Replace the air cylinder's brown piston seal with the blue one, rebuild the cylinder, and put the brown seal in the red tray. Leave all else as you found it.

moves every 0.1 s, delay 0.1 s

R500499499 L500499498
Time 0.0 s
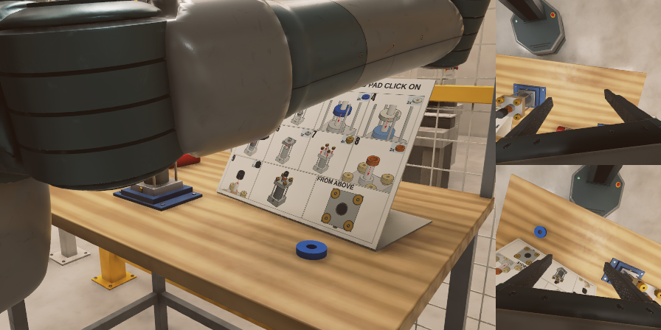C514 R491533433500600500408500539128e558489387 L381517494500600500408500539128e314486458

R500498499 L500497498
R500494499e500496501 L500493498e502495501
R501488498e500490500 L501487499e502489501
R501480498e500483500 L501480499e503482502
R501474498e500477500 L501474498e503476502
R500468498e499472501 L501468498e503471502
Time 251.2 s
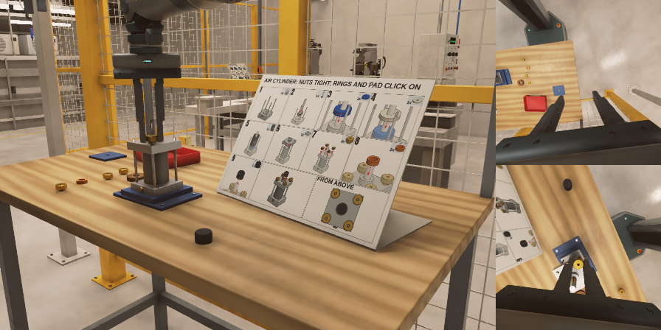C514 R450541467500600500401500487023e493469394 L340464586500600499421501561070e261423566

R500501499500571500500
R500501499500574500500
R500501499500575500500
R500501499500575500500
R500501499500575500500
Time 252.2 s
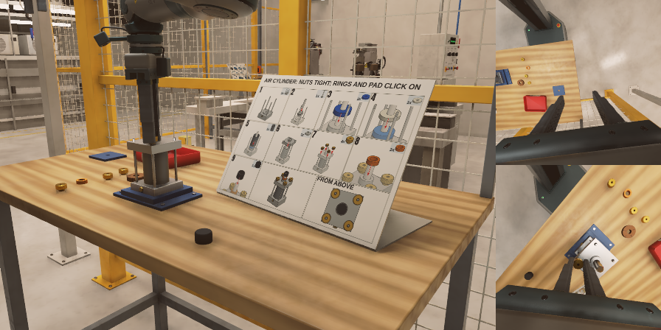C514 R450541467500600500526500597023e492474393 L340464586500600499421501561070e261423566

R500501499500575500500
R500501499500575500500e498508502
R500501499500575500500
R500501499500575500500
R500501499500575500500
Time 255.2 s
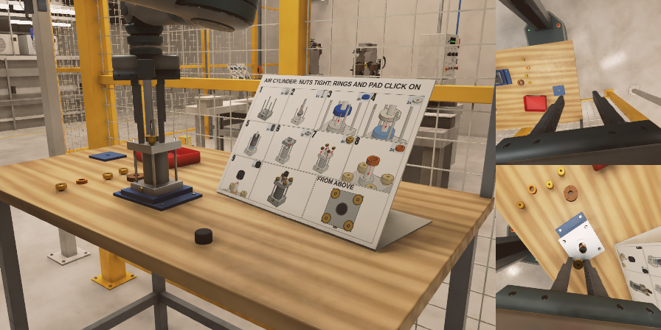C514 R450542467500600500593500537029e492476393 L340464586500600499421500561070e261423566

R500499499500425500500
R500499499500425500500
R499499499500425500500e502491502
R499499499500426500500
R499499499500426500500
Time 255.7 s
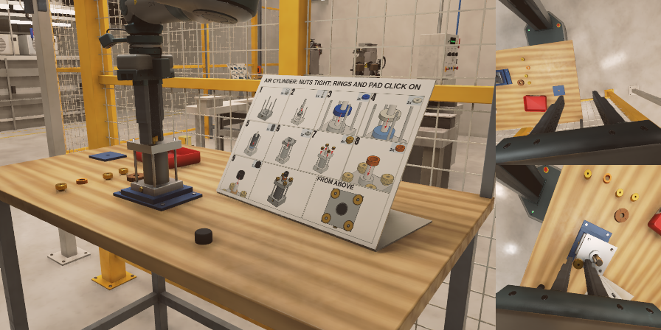C514 R450542467500600500519500598029e492474393 L340464586500600499421500561070e261423566

R500499499500426500500
R500499499499426500500
R500499499499426500500e502491503
R500499499500426500500
R499499499500425500500
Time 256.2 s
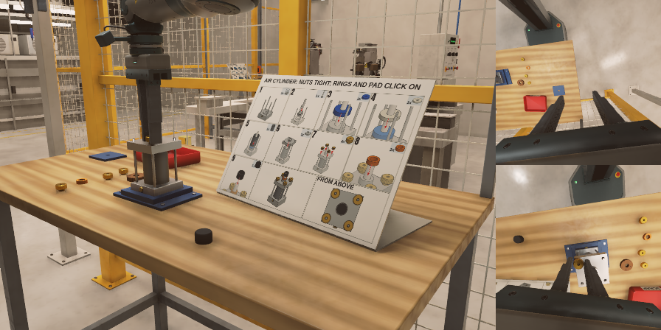C514 R450542467500600500428500569029e493471394 L340464586500600499421500561070e261423566

R499499499500425500500
R499499499500425500500
R499499499500429500500
R500499499500448500500
R500499499500470500500
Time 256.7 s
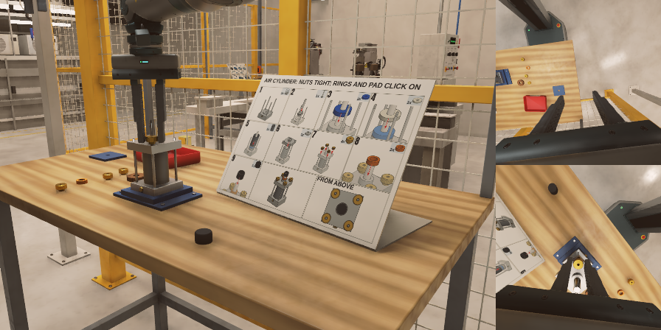C514 R450542467500600500403500476029e493469394 L340464586500600499421500561070e261423566

hold
R499499499500496500500
hold
hold
R500500499500522500470e500499502
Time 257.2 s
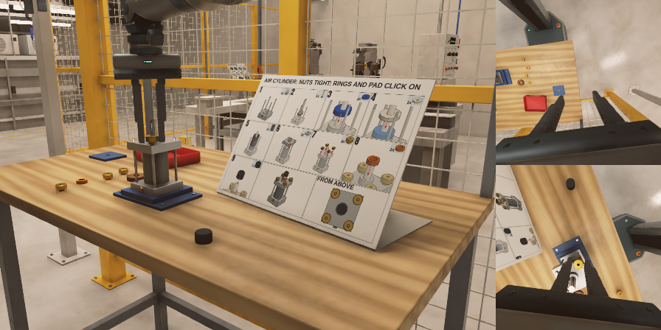C514 R450542467500600500405500470029e493468394 L340464586500600499421501561070e261423566

R500500499500545500500
R500500499500564500500
R500500499500571500500
R500500499500573500500
R500500499500574500500e499505501
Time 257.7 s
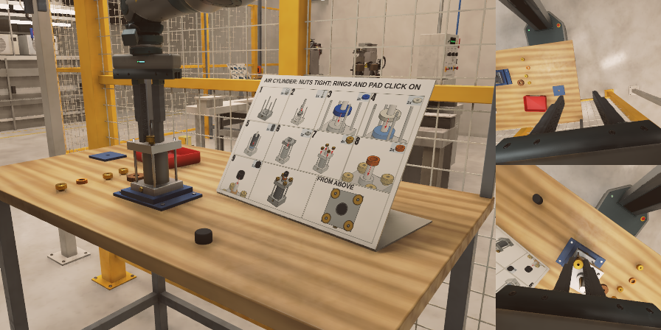C514 R450542467500600500414500551023e493470393 L340464586500600499421501561070e261423566

R500500499500574500500
R500500499500575500500
R500500499500575500500
R500500499500575500500
R500500499500574500500
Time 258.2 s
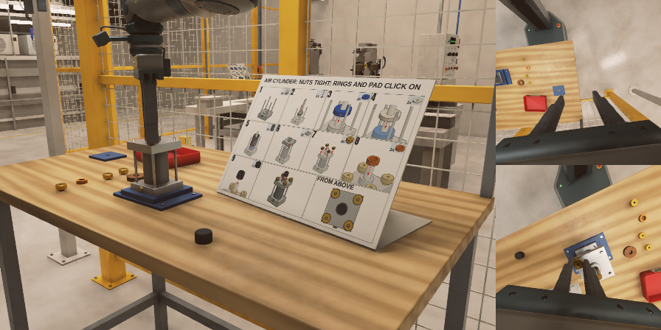C514 R450542467500600500487500599023e492473393 L340464586500600499421501561070e261423566

R500500499500574500500
R500500499500574500500e498507502
R500500499500575500500
R500500499500575500500
R500500499500575500500
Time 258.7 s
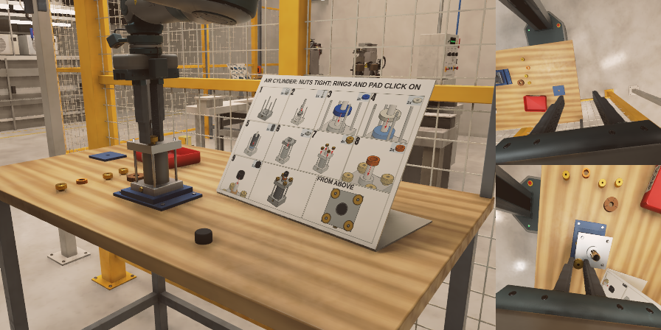C514 R450542467500600500576500565023e492476393 L340464586500600499421501561070e261423566

R500500499500574500500e499505501
R500500499500574500500
R500500499500574500500
R500500499500575500500
R500500499500575500500
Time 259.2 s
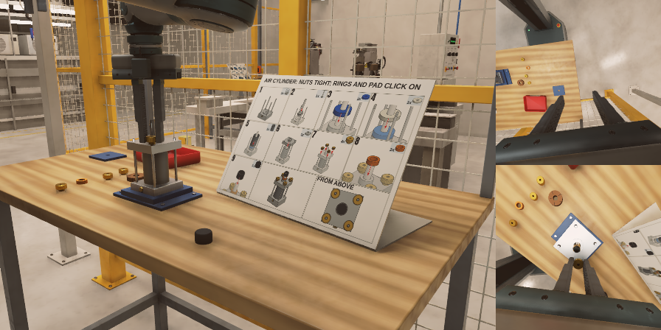C514 R450542467500600500596500471023e491478393 L340464586500600499421501561070e261423566

R500500499500575500500
R500500499500574500500e498508501
R500500499500574500500
R500500499500574500500
R500500499500575500500
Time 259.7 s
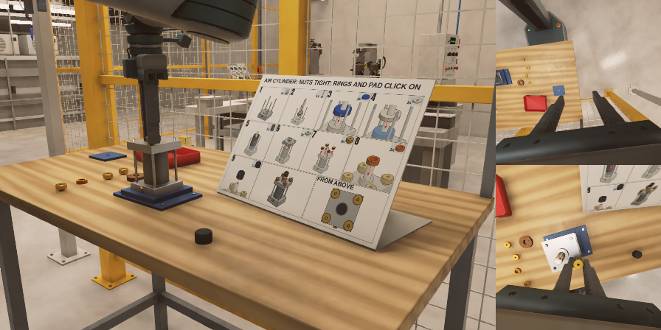C514 R450542467500600500527500404023e490482392 L340464586500600499421501561070e261423566

R500500499500575500500
R500500499500568500514e498507501
R499500499500530500506
R499500499500487500500
R499499499500451500500
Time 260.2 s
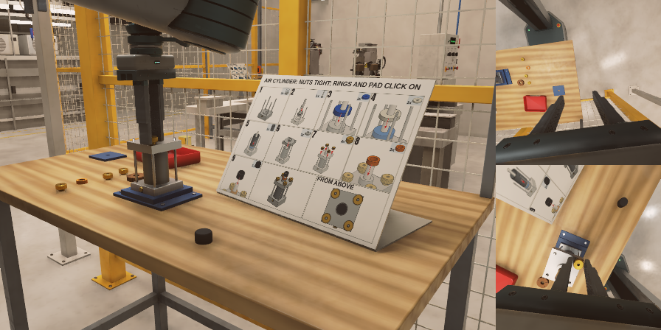C514 R450542467500600500463500407029e490484392 L340464586500600499421501561070e261423566

R499499499500434500500
R499499499500427500500
R499499499500426500500e503490502
R500499499500425500500
R500499499500426500500
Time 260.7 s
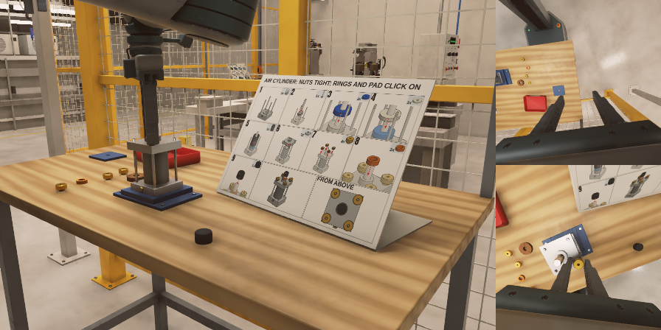C514 R450542467500600500552500415029e491481393 L340464586500600499421500561070e261423566

R500499499500426500500
R499499499500426501500
R500499499500426501500e502490501
R500499499500425501500
R500499499500425500500
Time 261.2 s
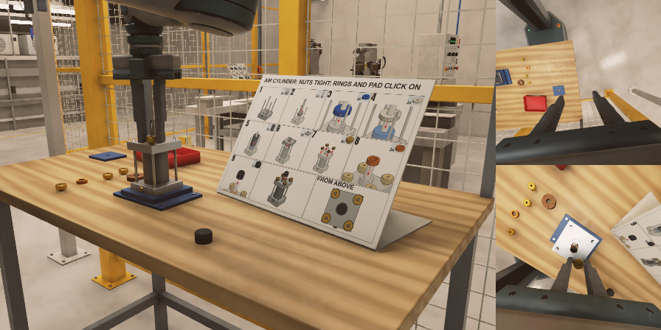C514 R450542467500600500600500508029e491477393 L340464586500600499421500561070e261423566

R499499499501425500500
R500499499500426500500
R500499499500426500500
R500500499500426500500e502491502
R499499499500425500500
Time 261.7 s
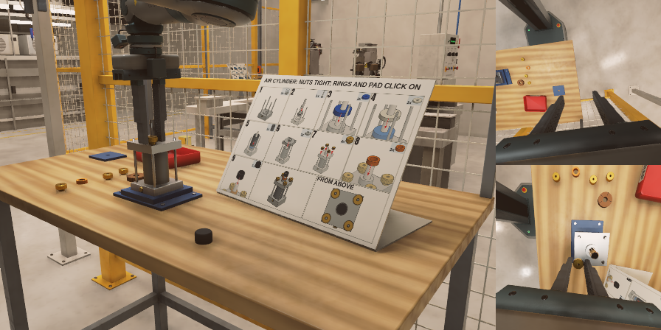C514 R450542467500600500556500583029e492475393 L340464586500600499421500561070e261423566

R499499499500425500500
R499499499500425500500
R500499499500426501500
R500499499500426501500
R500499499500426500500e501492503
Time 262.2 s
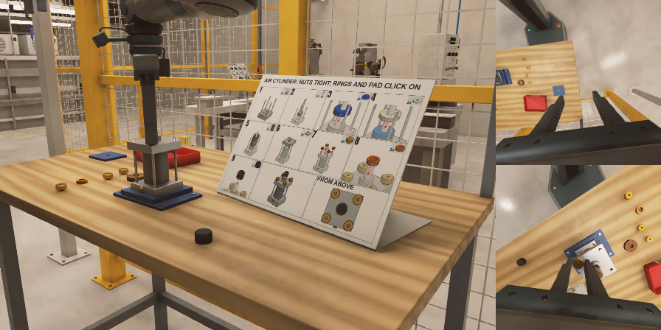C514 R450542467500600500460500592029e492472393 L340464586500600499421501561070e261423566

R499499499500426500500
R499499499500426500500
R499500499500425500500
R499499499500425500500e501493504
R500499499500429500500
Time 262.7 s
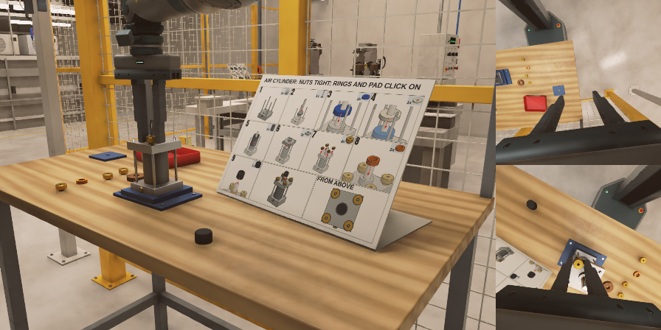C514 R450542467500600500400500506029e493469394 L340464586500600499421500561070e261423566

R500499499500448500500
R500499499500470500500
hold
hold
hold
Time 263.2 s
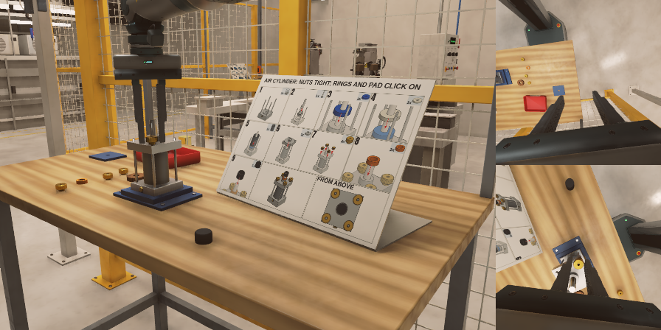C514 R450542467500600500404500471029e493468394 L340464586500600499421501561070e261423566

hold
R499500499500522500471
R499500499500544500500
R499500499500563500500e499505501
R500500499500571499500
R500500499500574499500
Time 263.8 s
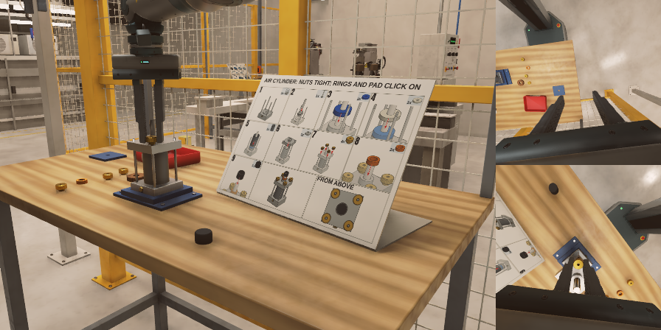C514 R450542467500600500403500523023e493469394 L340464586500600499421500561070e261423566

R500500499500574499500
R500500499500574500500
R500500499500574500500e499506500
R500500499500575499500
R500500499500575499500
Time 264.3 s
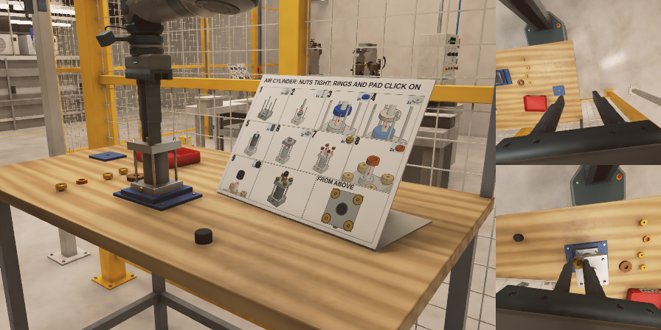C514 R450542467500600500458500591023e493472393 L340464586500600499421501561070e261423566

R500500499500575499500
R500500499500574500500
R500500499500574500500e499506500
R500500499500574500500
R500500499500575500500
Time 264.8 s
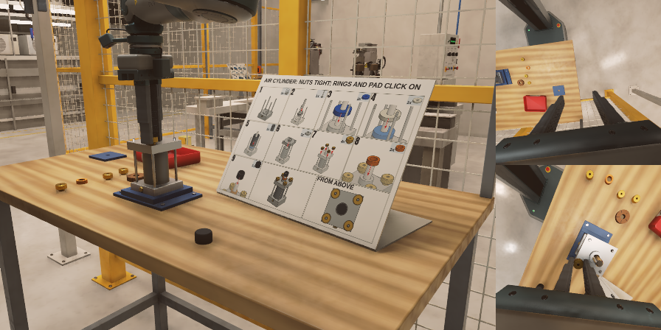C514 R450542467500600500553500585023e492475393 L340464586500600499421501561070e261423566

R500500499500575500500
R500500499500575500500
R500500499500575500500e498507502
R500500499500575500500
R500500499500574500500
